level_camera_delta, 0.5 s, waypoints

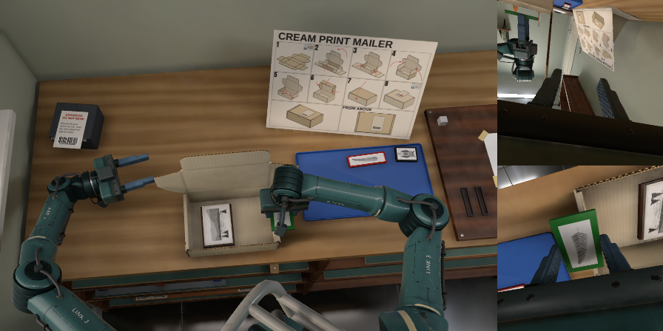R 83 1186 373, 0 100 0, -100 0 -8, 57. L -256 1141 472, 95 4 32, -32 0 95, 54. Base. Camera 1298, 0 92 39, 100 0 0

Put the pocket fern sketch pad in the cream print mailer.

R425504502500498501491 L500500500 B500500500
